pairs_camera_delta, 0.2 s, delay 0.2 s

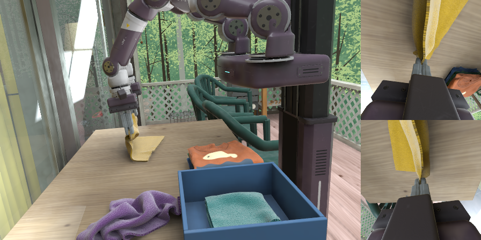R -195 -30 1169, 18 95 26, -98 19 -3, 4. L -176 37 964, 19 97 17, 98 -20 3, 4. Base. Camera 373, -8 -96 -26

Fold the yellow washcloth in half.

R: position x=-13 y=+30 z=+8 rotation rx=+0.1 ry=+0.4 rz=-0.6 grip=-4 | L: position x=-13 y=+27 z=+5 rotation rx=+0.2 ry=+0.1 rz=-0.7 grip=-4 | base forward=+0 left=+0 turn_left=+0.0
